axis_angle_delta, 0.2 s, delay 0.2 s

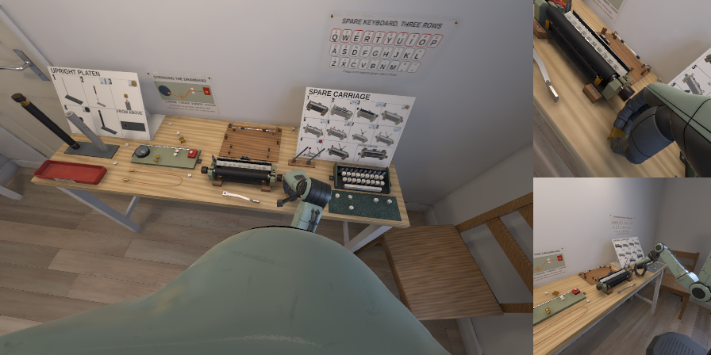R 500 -27 26, 0 0 -100, 95 32 0, 16, tips 20 38 148, 30 73 149, 8 73 149, -13 49 74. Base. Camera 99 10 758, 54 8 -84, 15 -99 0

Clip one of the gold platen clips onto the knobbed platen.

position: 0.0 0.0 1.4; gripper: 0.1; thumb: 0.4 2.8 -1.1; index: -0.2 -1.5 -0.5; middle: -0.1 -1.5 -0.7; ring: 0.0 0.1 -0.3
base: 0.0 0.0 0.0
